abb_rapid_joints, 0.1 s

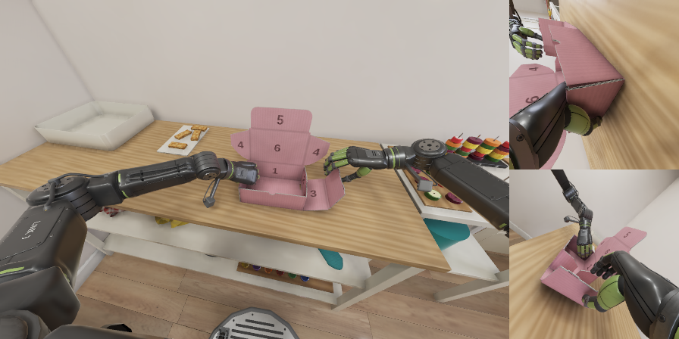R joints 72 55 -72 77 143 -65 -84, 526 -196 104, 14 49 -86, 2 87 50, 48, tips 16 16 124, 21 77 125, 4 80 125, -12 80 122, -27 80 110. L joints 70 45 -81 106 56 -41 -39, 552 102 22, 69 9 -72, -1 99 12, 7, tips 15 -36 123, 21 -57 125, 4 -57 125, -13 -55 122, -28 -57 109. Torso joints 381. Base. Head 8 43. Camera 103 10 495, 72 10 -68, 14 -99 0
T_ROB_R: MoveAbsJ [71.6,54.7,-71.5,77.1,143.2,-64.5,-84.1], vmax, fine, tool0;
T_ROB_R: g_MoveTo 47.8;
T_ROB_R: Set_thumb [15.6,15.7,124.3];
T_ROB_R: Set_index [21.0,76.9,125.2];
T_ROB_R: Set_middle [4.2,80.0,124.9];
T_ROB_R: Set_ring [-12.4,79.5,121.7];
T_ROB_R: Set_little [-27.2,80.1,109.7];
T_ROB_L: MoveAbsJ [69.8,45.5,-81.3,105.8,56.3,-40.9,-38.8], vmax, fine, tool0;
T_ROB_L: g_MoveTo 6.7;
T_ROB_L: Set_thumb [15.1,-35.6,123.5];
T_ROB_L: Set_index [20.5,-57.4,124.6];
T_ROB_L: Set_middle [4.3,-57.3,124.5];
T_ROB_L: Set_ring [-12.8,-54.8,121.9];
T_ROB_L: Set_little [-27.7,-56.7,108.9];
Set_torso [380.9];
Set_base [0.0,0.0,0.0];
Set_head [7.9,43.0];

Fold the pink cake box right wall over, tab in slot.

T_ROB_R: MoveAbsJ [74.6,57.3,-74.0,72.1,144.0,-70.9,-87.1], vmax, fine, tool0;
T_ROB_R: g_MoveTo 41.1;
T_ROB_R: Set_thumb [15.6,17.7,123.9];
T_ROB_R: Set_index [21.0,74.9,124.7];
T_ROB_R: Set_middle [4.2,76.4,124.7];
T_ROB_R: Set_ring [-12.4,78.4,121.7];
T_ROB_R: Set_little [-27.6,79.2,109.5];
T_ROB_L: MoveAbsJ [67.4,46.1,-81.5,106.3,51.3,-38.6,-37.6], vmax, fine, tool0;
T_ROB_L: g_MoveTo 0.5;
T_ROB_L: Set_thumb [16.2,-43.2,121.3];
T_ROB_L: Set_index [20.4,-55.3,123.2];
T_ROB_L: Set_middle [4.4,-56.3,123.7];
T_ROB_L: Set_ring [-12.5,-53.2,121.3];
T_ROB_L: Set_little [-27.8,-56.6,108.9];
Set_torso [379.1];
Set_base [0.0,-0.2,0.0];
Set_head [7.8,43.0];
